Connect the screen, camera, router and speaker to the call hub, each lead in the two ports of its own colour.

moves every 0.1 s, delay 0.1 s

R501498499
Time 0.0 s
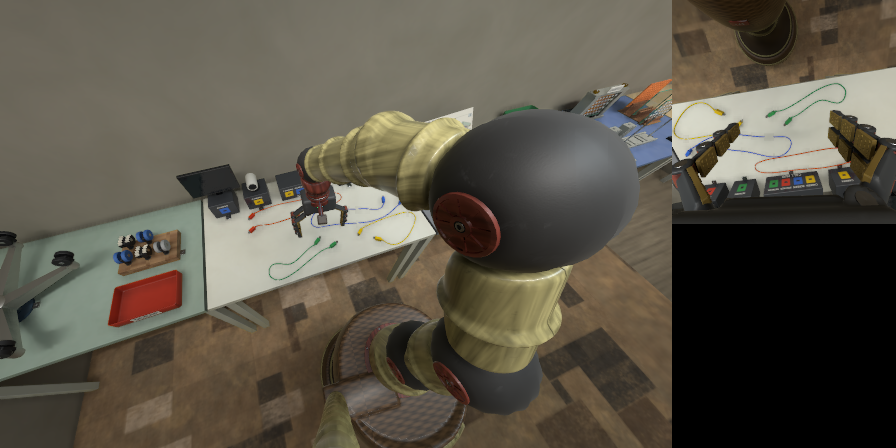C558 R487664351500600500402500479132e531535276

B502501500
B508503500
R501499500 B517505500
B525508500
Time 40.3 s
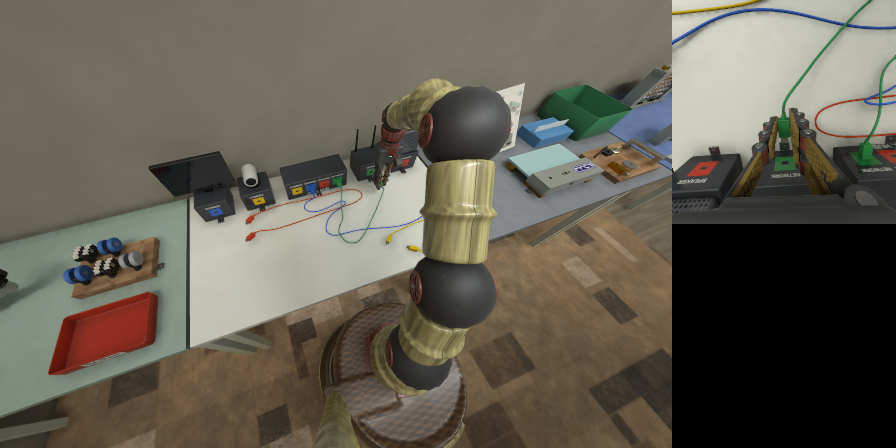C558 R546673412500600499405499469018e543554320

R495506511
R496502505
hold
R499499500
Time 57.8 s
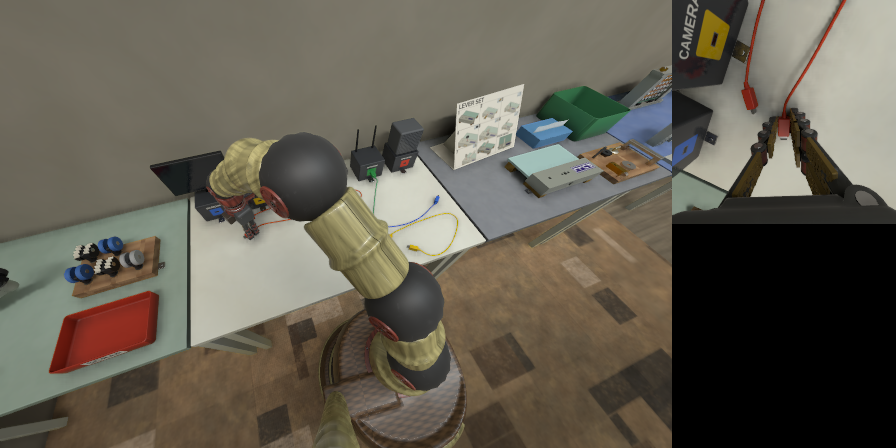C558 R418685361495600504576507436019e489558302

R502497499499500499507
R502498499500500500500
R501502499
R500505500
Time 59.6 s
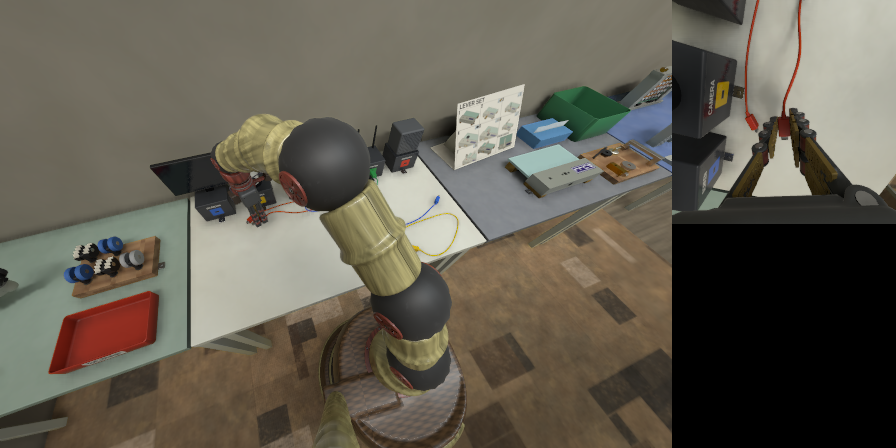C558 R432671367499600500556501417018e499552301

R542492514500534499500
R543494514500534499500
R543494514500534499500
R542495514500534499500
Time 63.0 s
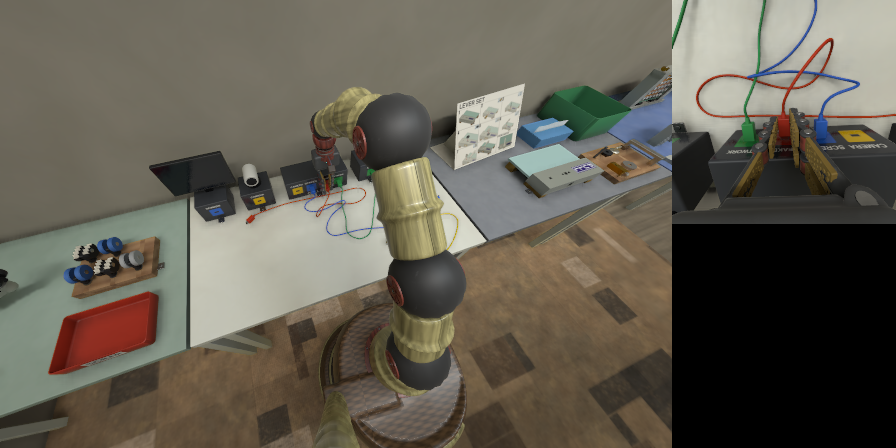C558 R491676408500600500405500468018e520556321

R499499506
R499499506501500501500
R498499507502500501500
R498499507
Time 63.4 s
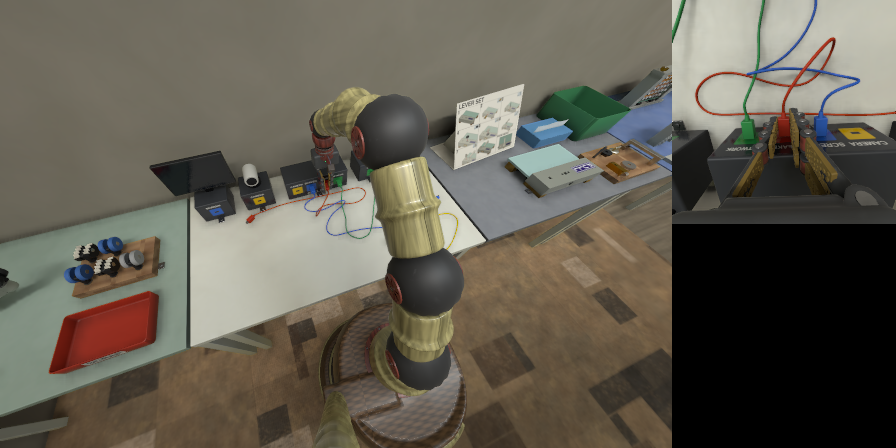C558 R490676410500600500405500468018e520557323

R499499506
hold
R499499504
R500498502
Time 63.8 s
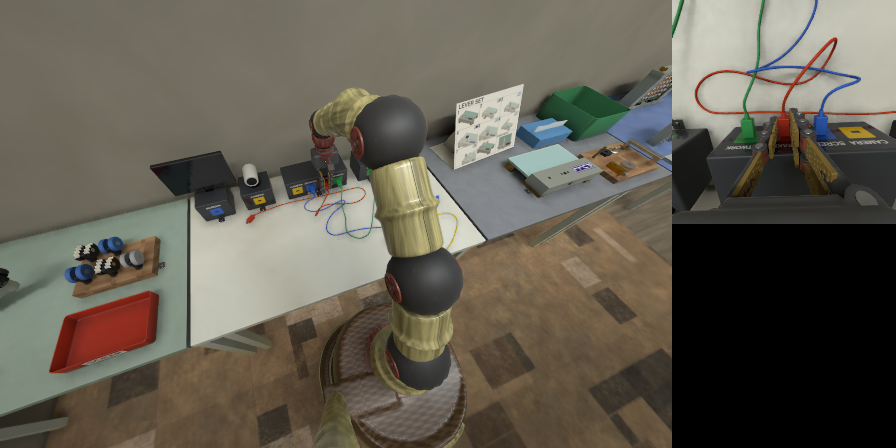C557 R490676411500600500405500468018e519558324

R500498501
hold
hold
R501498501500501500512
R501498500
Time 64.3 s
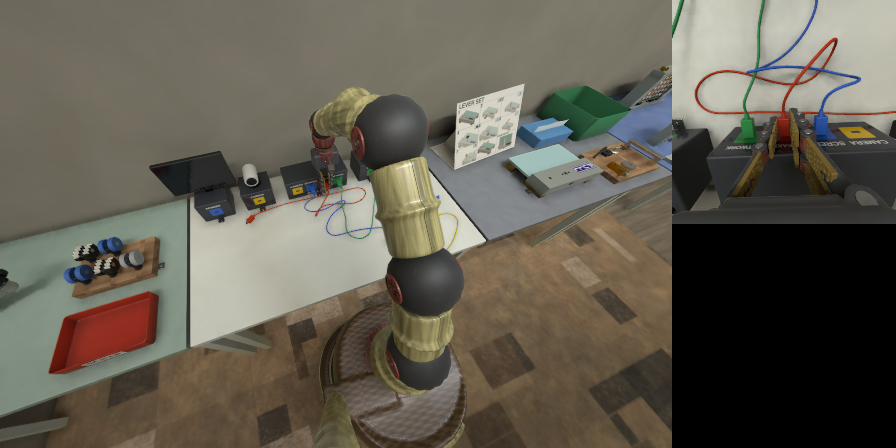C558 R490676410500600500405500468018e520557323

hold
hold
R501495499
R500491498
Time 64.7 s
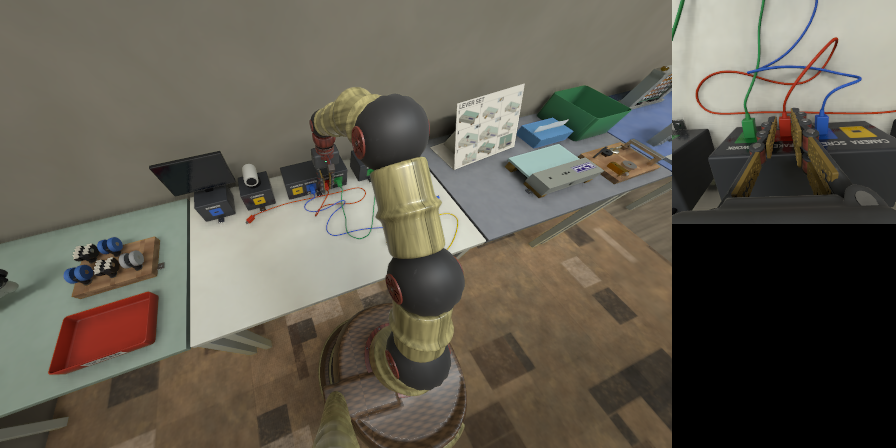C558 R490676410500600500405500469027e520557322

R500482496500499500500
R499475492
R489473484500495500500
R477476476500488500500
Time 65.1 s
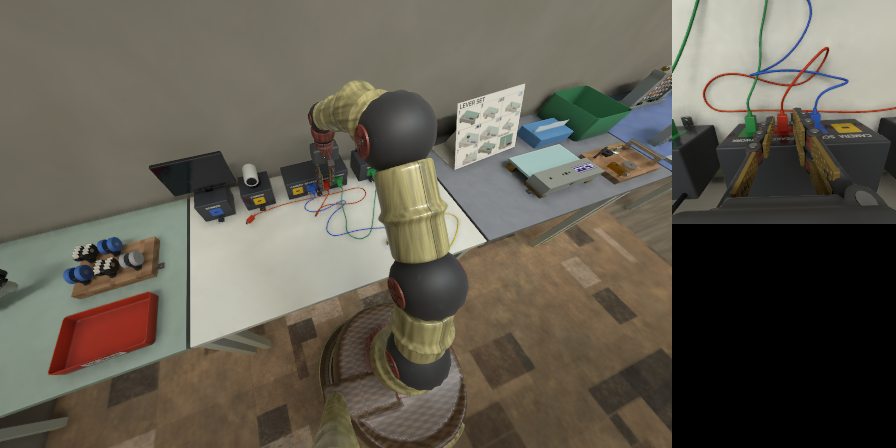C558 R490669407500600501406500467030e521554318

R469483473500478500500
R468490474499471500500
R470495476499467500500
R471497478499466501500
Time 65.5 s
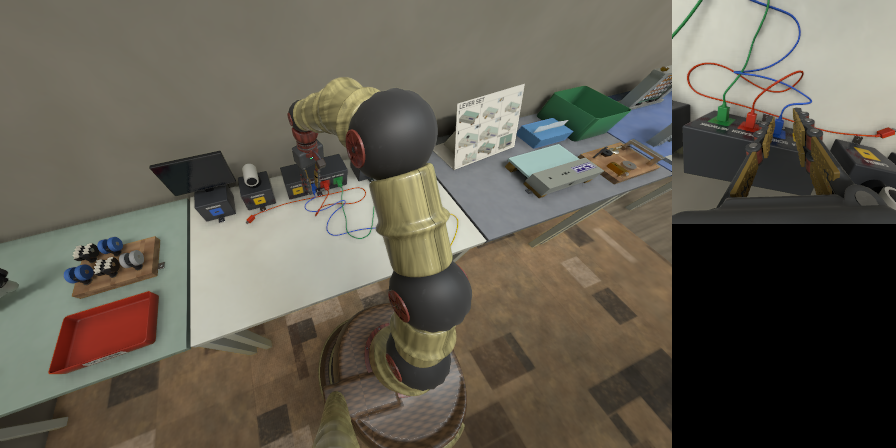C558 R476663397500600500423501437030e518550311

R470497479499467501500
R468497480500467501500
R467498481500467501500
R466499483499467500500
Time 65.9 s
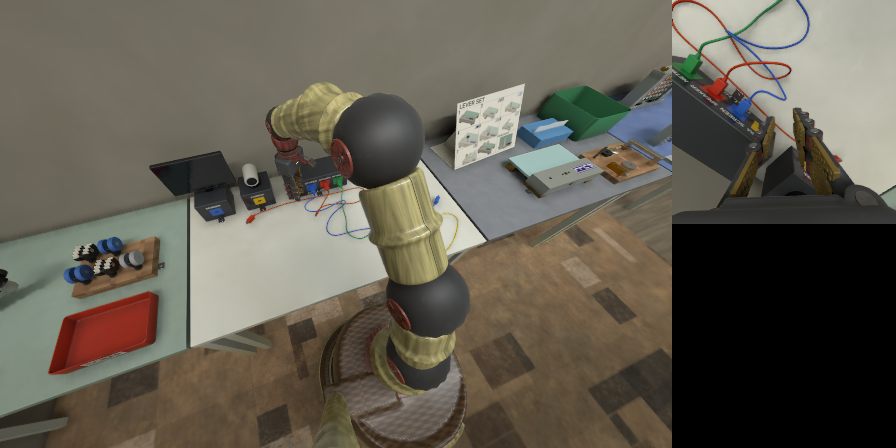C558 R462662388500600500463500407030e513549307

R466500486499467500500
R465501488500466501500
R465502489500466501500
R464501490500467501500
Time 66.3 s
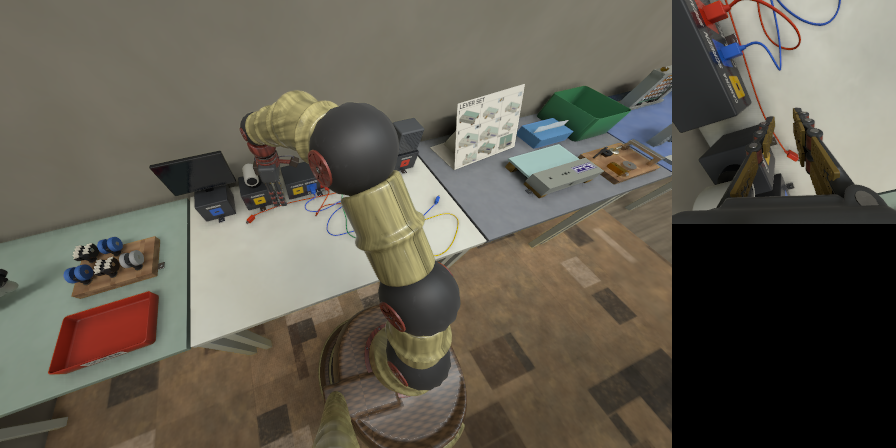C558 R447663383500600500513500401030e506551306

R464503492499467501500
R464504493500467501500
R463505494500467501500
R464506494500468501500
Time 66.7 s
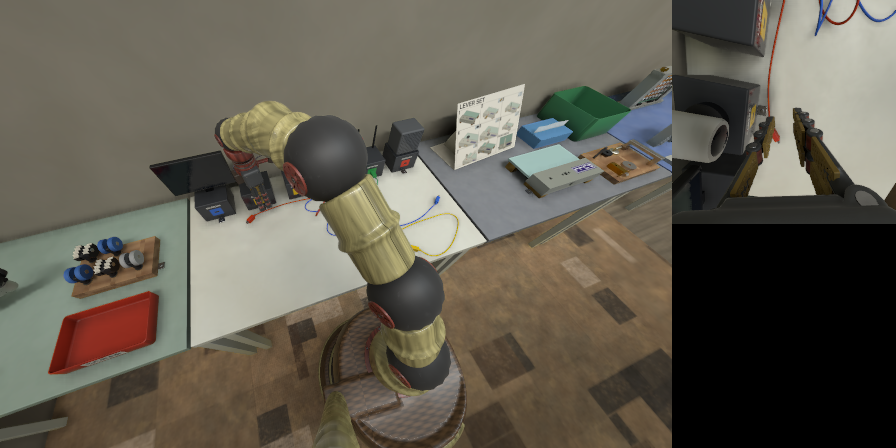C558 R431665380501600500559500419030e497555307

R467511495500472501500
R472517495500479501500
R483519496500488501500
R495518498500495501500
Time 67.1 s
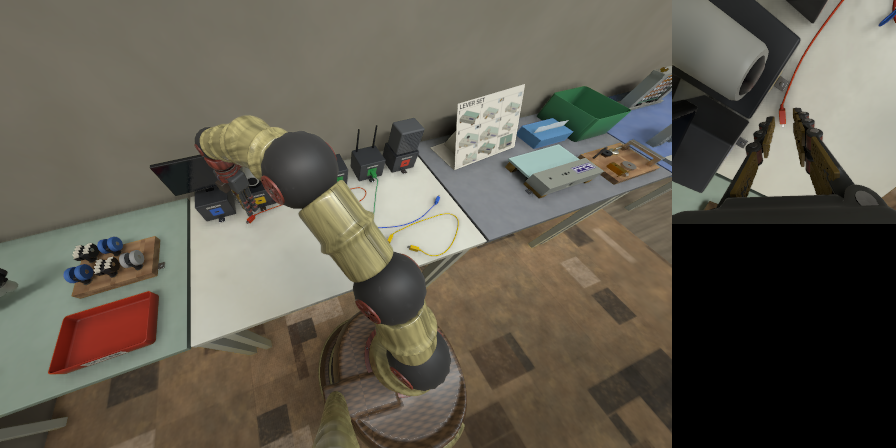C558 R417672378501600500584499446030e488563310

R501511499
R502505499
R501501499
hold
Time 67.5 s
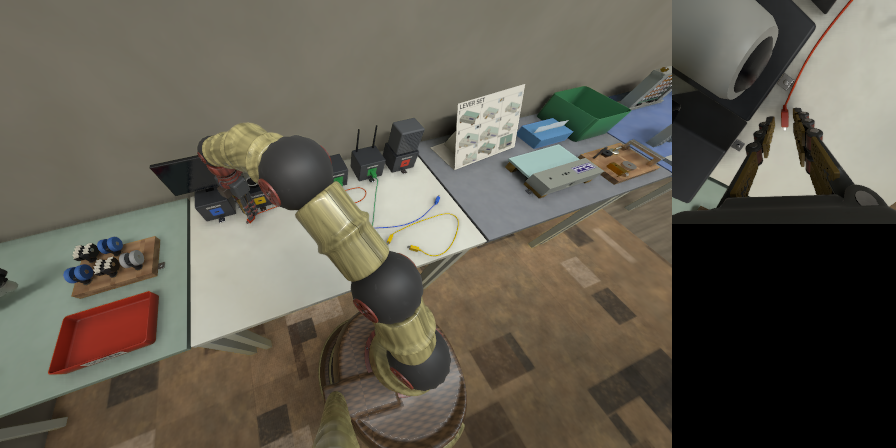C558 R416677378500600500586500448030e486565311

hold
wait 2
R501499499500500500493
R501500499
R501501499
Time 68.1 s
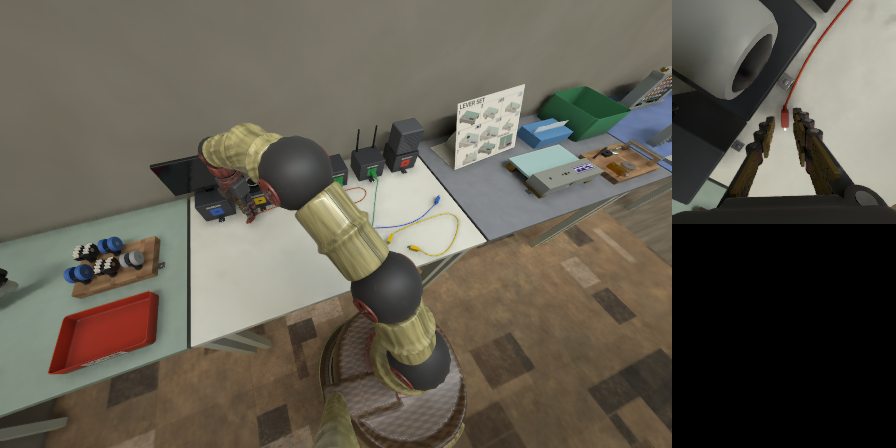C558 R416677378500600499586500448030e486565311

R502503499
R502510499501501500500
R502515499501503500500
R501512498
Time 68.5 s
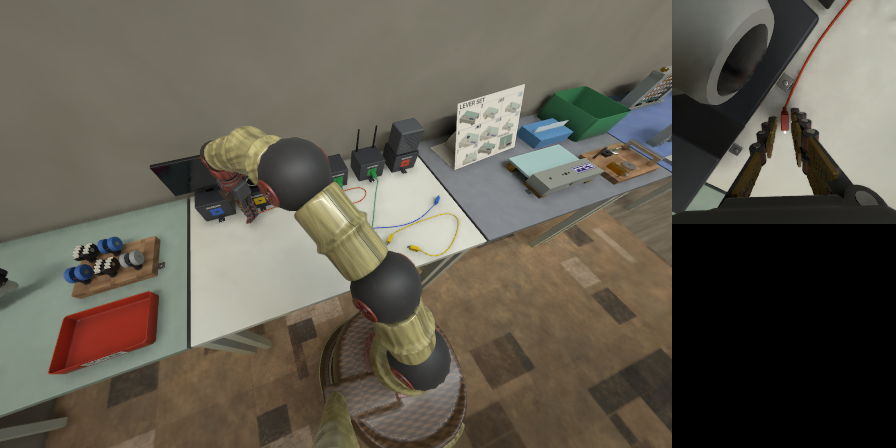C558 R416681378500600500585500447023e485566311

R501506499
hold
R502500499
hold
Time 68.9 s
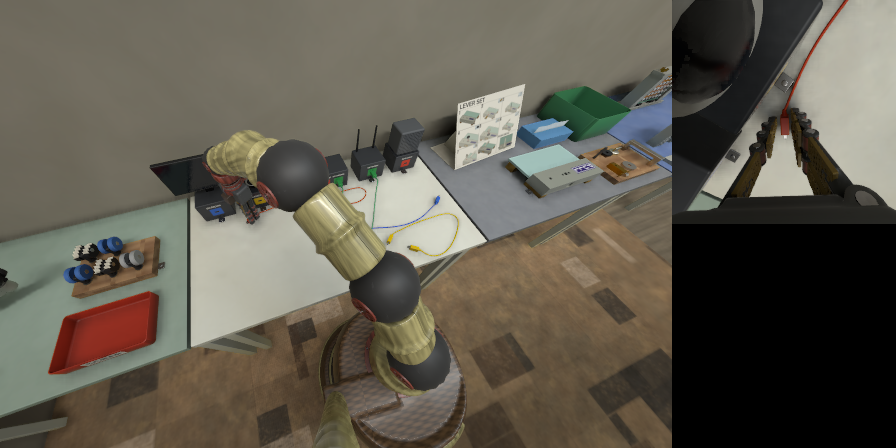C558 R416684378500600500584500446023e485568312

hold
hold
R501498499500500500486
hold
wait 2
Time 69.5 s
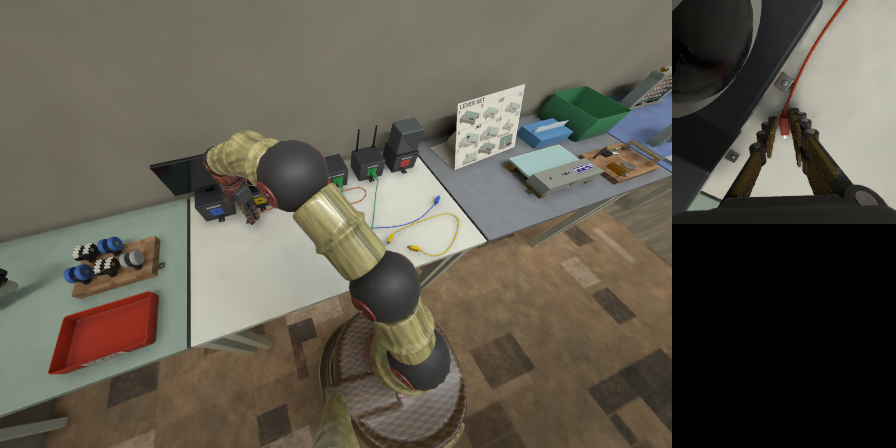C558 R416684377500600500584500446022e484568312

hold
hold
hold
R501498499500500501495
hold
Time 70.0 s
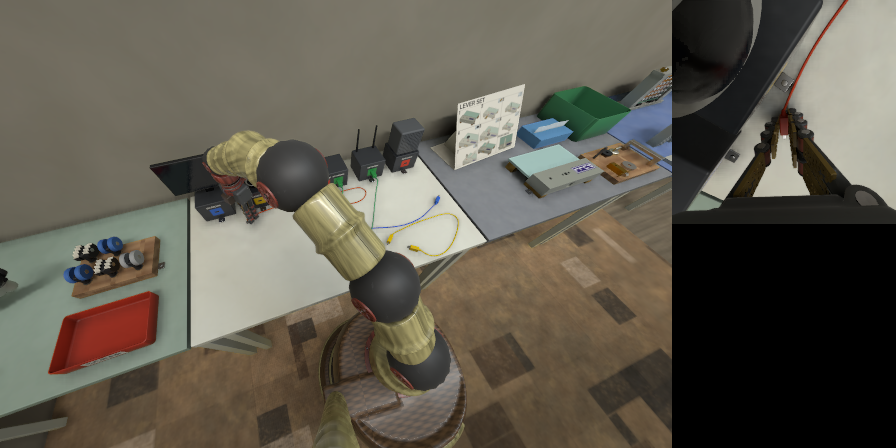C558 R416684377500600500584500446013e484568312

R502498499500500500500
hold
hold
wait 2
R501495500
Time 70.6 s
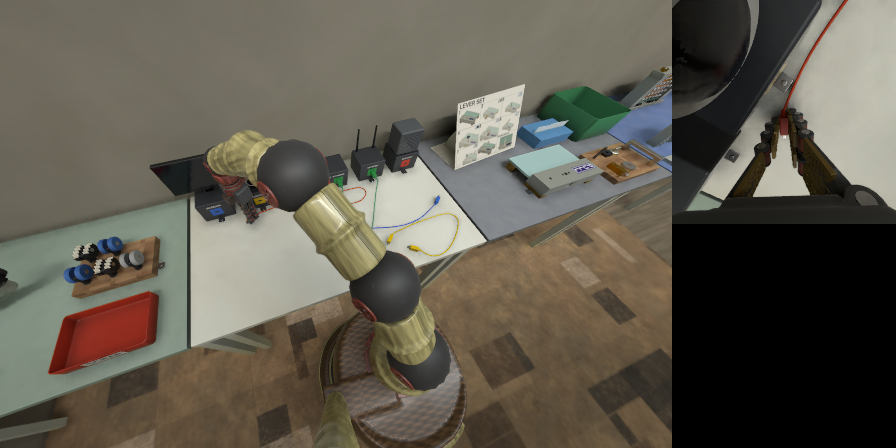C558 R417684377500600500584500446013e485568312

R501493499
R500489498
R500487495
R498489487500499500500
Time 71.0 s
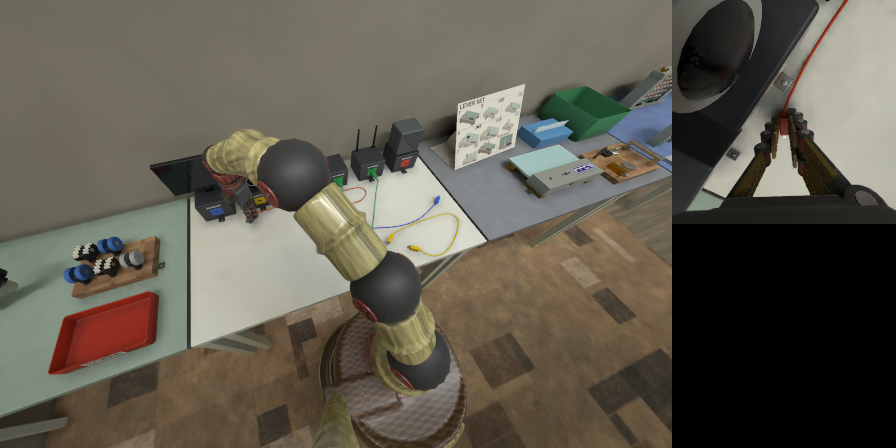C558 R416682377500600500584500446013e485567311

R496495480500498500500
R495502478500498500500
R495506481500498500500
R496506486
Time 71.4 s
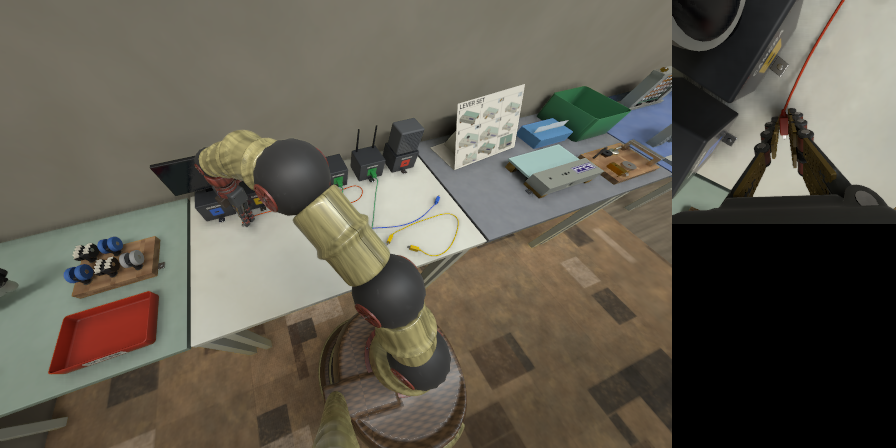C558 R414681370500600500585500448013e485564308

R497505491
R499503495
R500502497
hold
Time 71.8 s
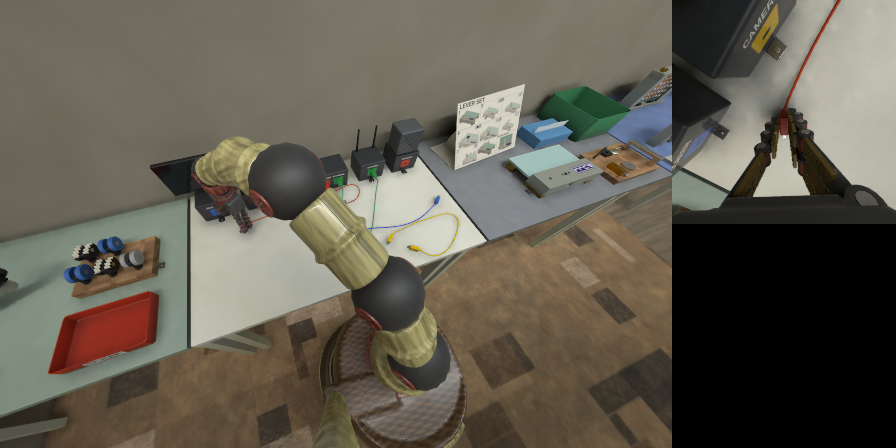C558 R413684366500600500586500449013e484565306

hold
hold
R502498499500500500517
hold
hold
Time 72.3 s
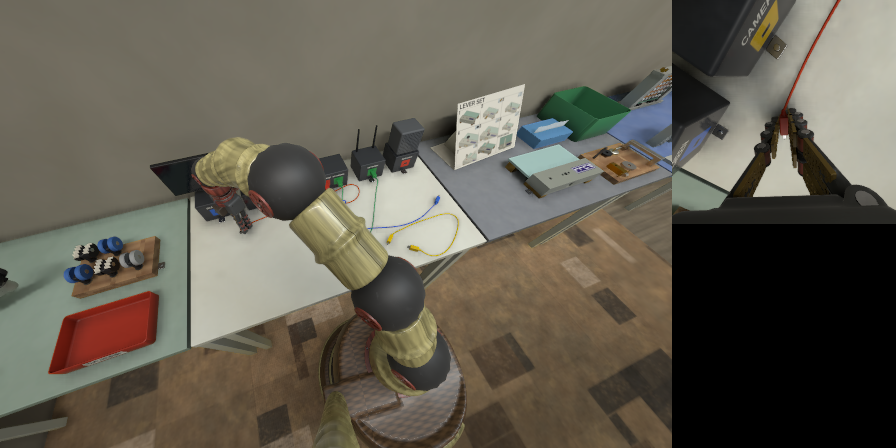C558 R413684366500600500586500449013e484565306

hold
hold
hold
hold
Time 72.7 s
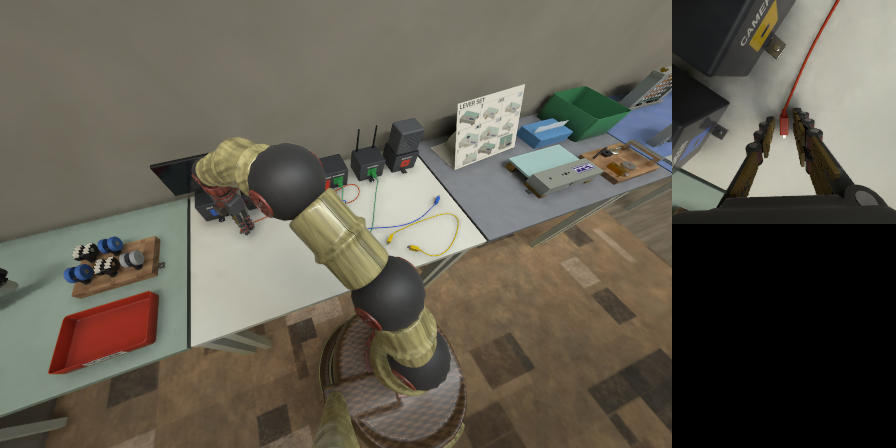C558 R413684366500600500586500449030e484565306

hold
R501497499
R502495499
R505491498500500501500
R508487496501500503500
R510485495504500507500
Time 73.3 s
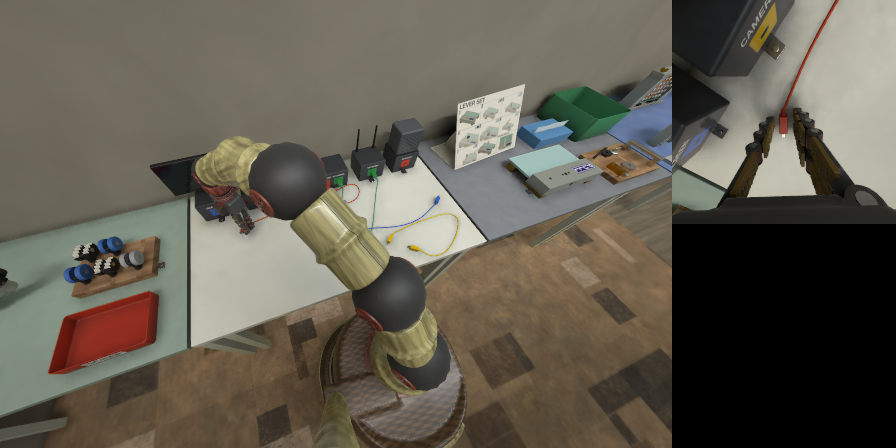C558 R413683366500600500586500449030e485563306

R510487495508500513500
R510489495511500519500
R510489494513500522500
R510489495512500522500
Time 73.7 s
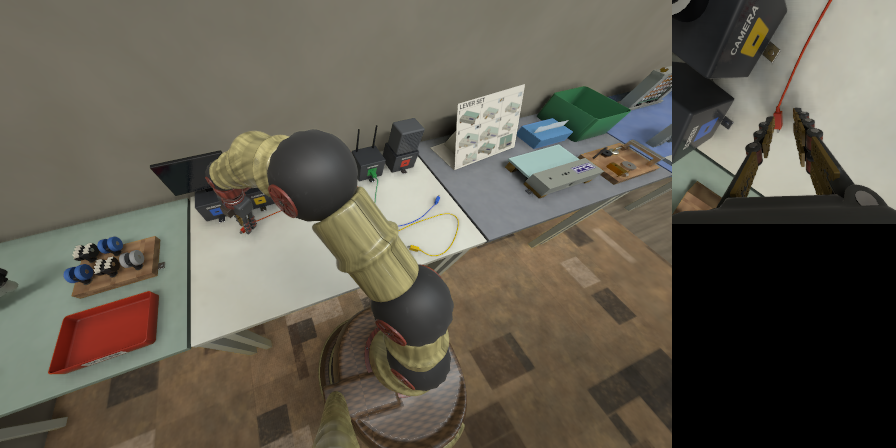C558 R417678364482598511584521450030e496553298

R509491496511500520500
R506495499509500514500
R503500501506500508500
R499503501502500505500
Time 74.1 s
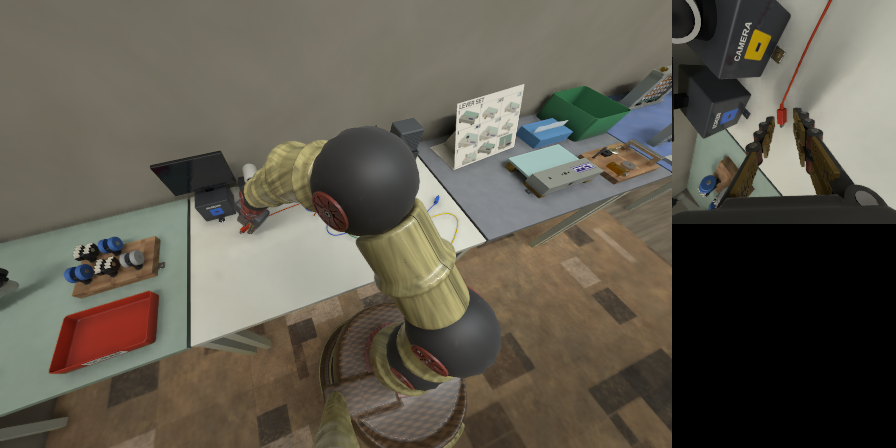C558 R419675363456586526574551456030e508548290

R499504501501500502500
hold
R501499499
hold
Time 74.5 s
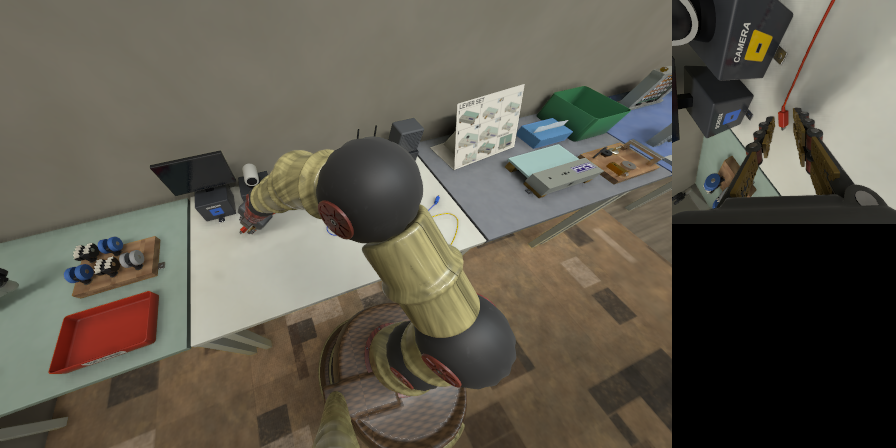C558 R419677363453583529572555458030e509550289

R501498499
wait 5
R500501500500501500489
R498503501
R497505501500501500500
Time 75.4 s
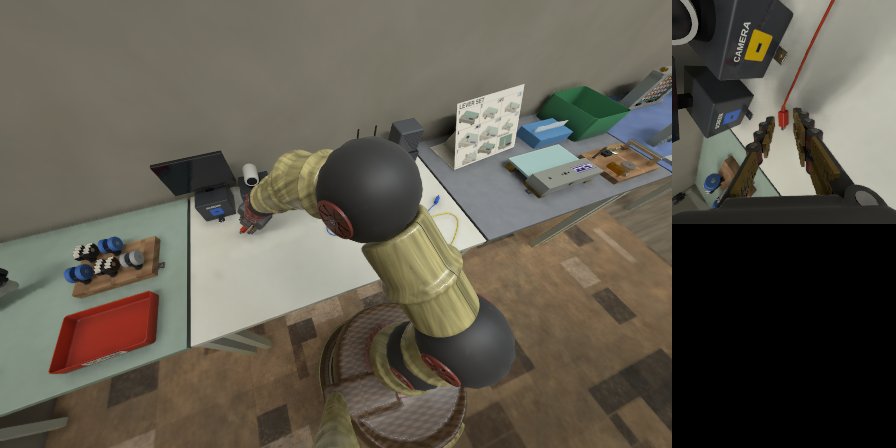C558 R419677364453583529571555457030e508550290

R497506501500502501500
R498506501
R498505502500501500500
R499506501500501500500
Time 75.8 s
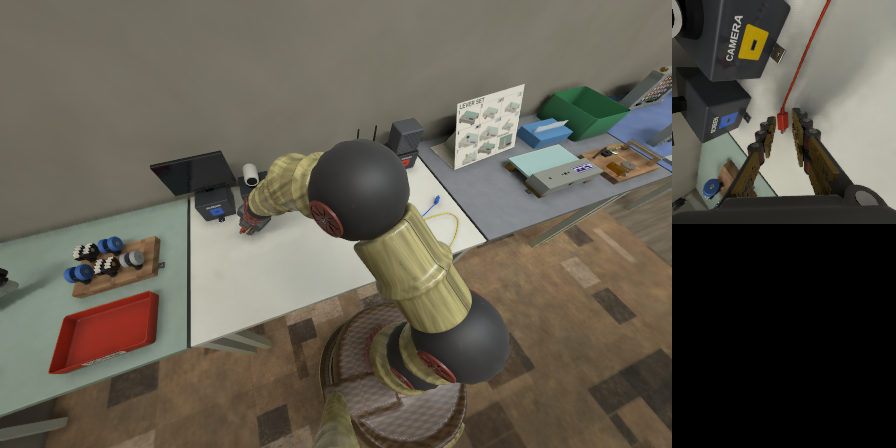C558 R417681364453583530570555456023e506552291

R499509500
R498505501
R497501503
R495502504
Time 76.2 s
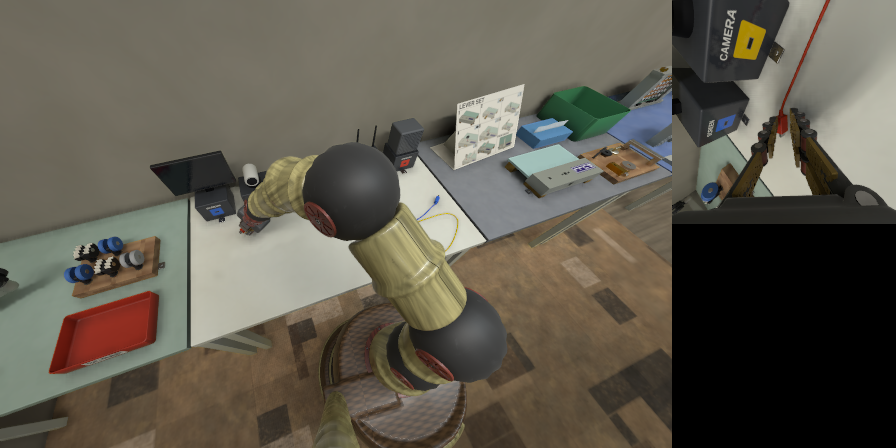C557 R416683365453583530570556455020e504554292

R494502503499500499500
R495502502496500495500
R496501501494500491500
R497500502492500488500
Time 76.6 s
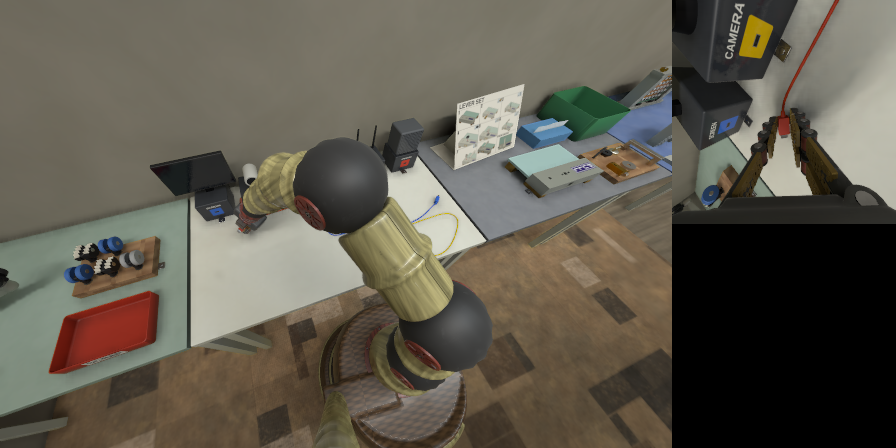C558 R413683367455585528571553454020e500553296

R497499504488499488500
R497499505484499489500
R498500504483499492500
R498502503485500495500
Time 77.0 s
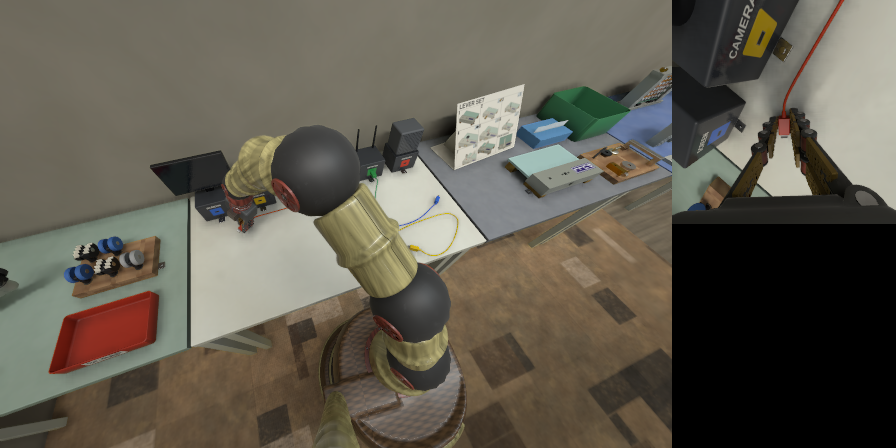C558 R412684368471595512579531447019e494556303

R499502501492500498500
hold
hold
hold
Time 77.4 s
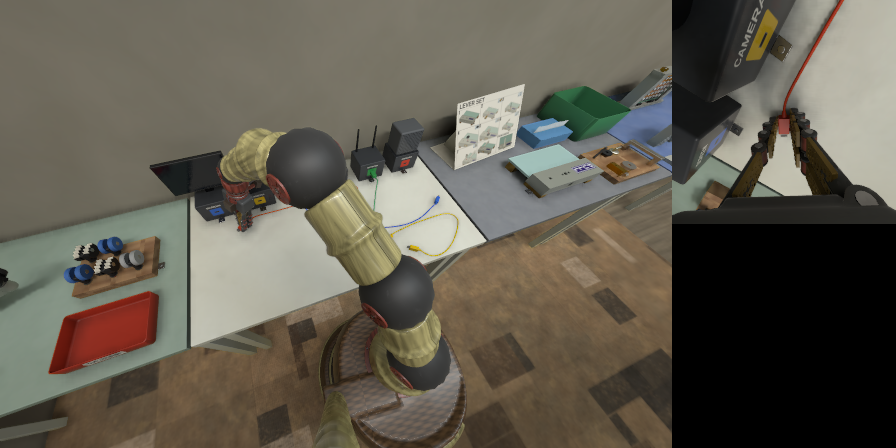C558 R411684369476597499580519444019e490560308

R498500500495500493496
R497498501490500487500
R497497503492500489497
R500496500496499494500
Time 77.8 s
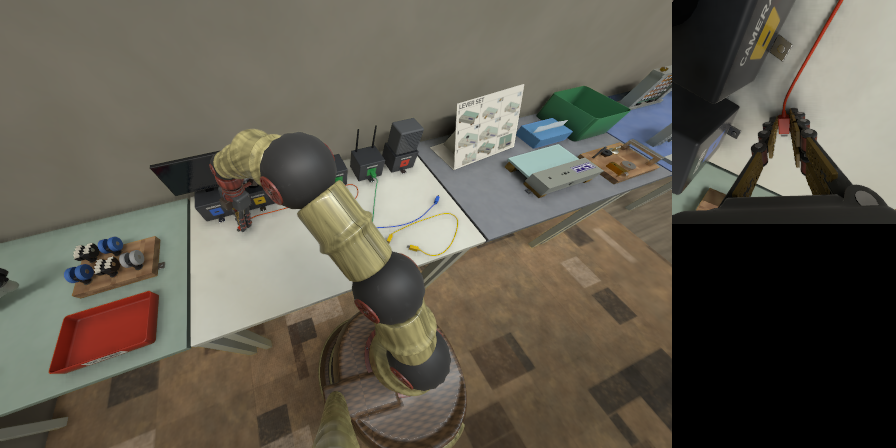C558 R410684370486599492582507443019e486565311

R501496498499499498497
R501498498500500500500
R501502500
R501505500
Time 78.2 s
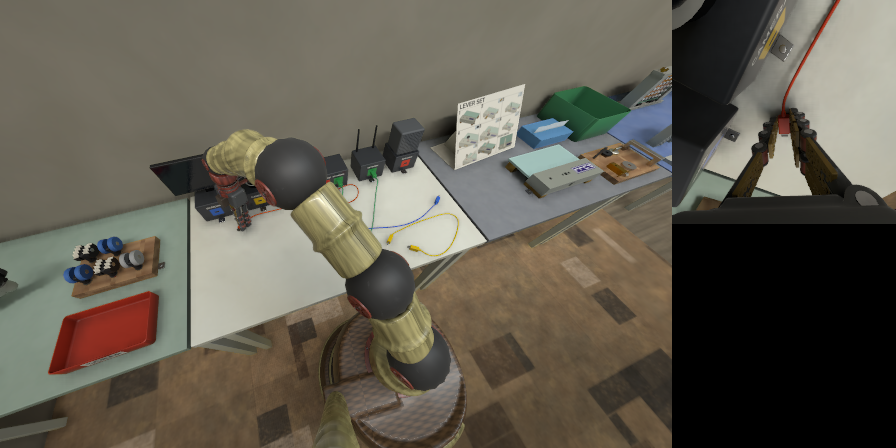C558 R410684369492599488582500443018e484567313

hold
hold
hold
hold
R503498501500500501491
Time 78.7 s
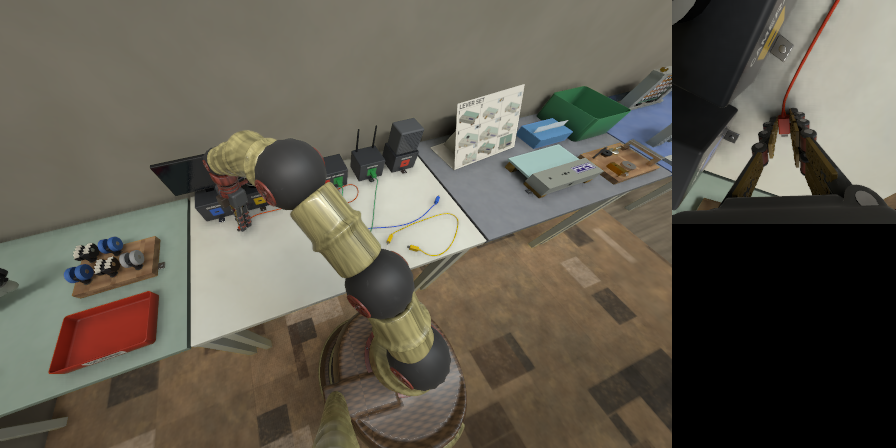C558 R410685370492599488582500443018e483568314

R507493502500500501491
R513484504500500500491
R520475505
R531472508500503500500
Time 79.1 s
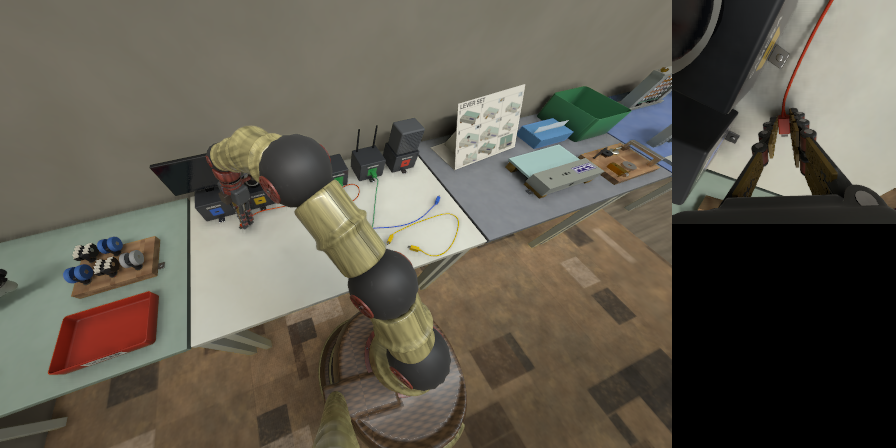C558 R414681371492599488582500443018e486566313

R541473511500506500500
R550478514500511500500
R555484515500515500500
R557489514500519499500
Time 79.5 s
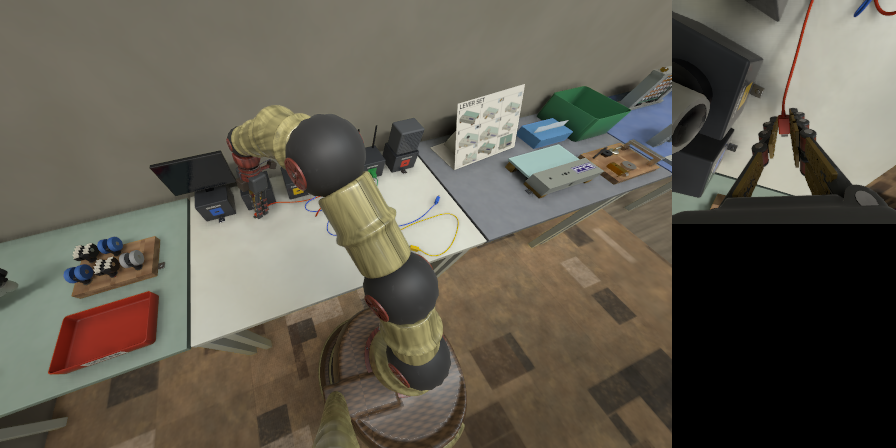C558 R432671376489599489574501433018e497557311

R557491513500522499500
R556493513500523499500
R556494514500522499500
R557495514500522499500
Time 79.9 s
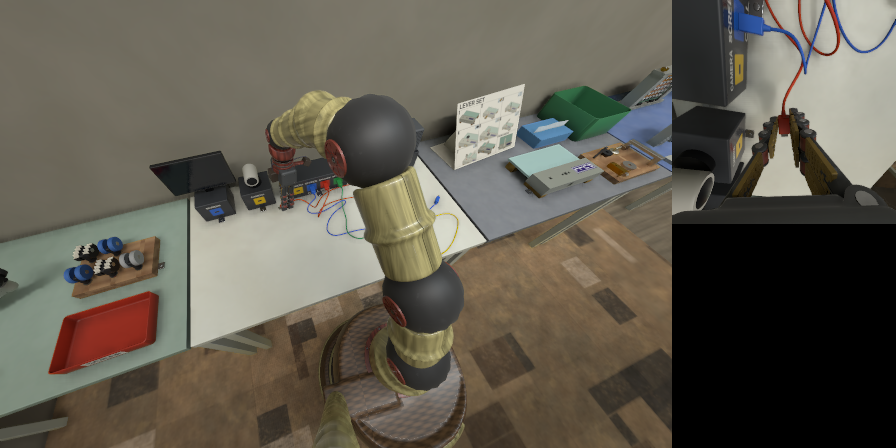C558 R456668382486599493549500413018e511550308

R557495514500523499500
R557496514500523499500
R556496514500522499500
R556497514500522499500
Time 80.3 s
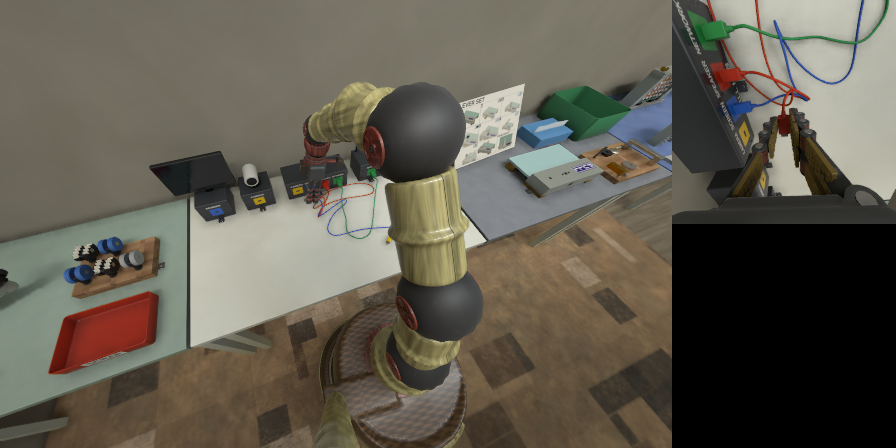C558 R480667389484599497517500401018e522546306

R556497515500523499500
R556498515500523499500
R556497515500522499500
R556498515500522499500
